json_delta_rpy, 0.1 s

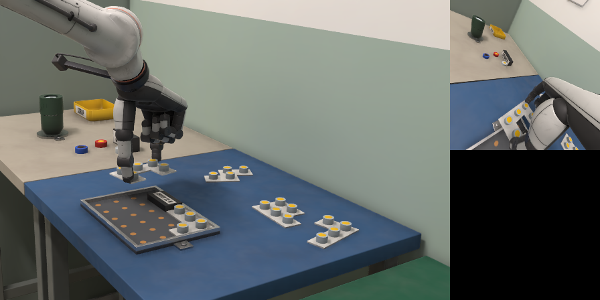R 551 113 70, 2 1 -100, 81 58 2, 65, tips 21 9 177, 21 127 178, 9 64 92, -15 60 82, -31 58 74. Base. Camera 29 -919 449, 54 79 -29, 83 -56 4

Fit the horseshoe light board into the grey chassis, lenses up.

{"arm": {"position": {"x": -4.5, "y": -2.9, "z": -0.2}, "rotation": {"roll": 0.2, "pitch": 0.2, "yaw": 4.1}, "grip": 0.36}}
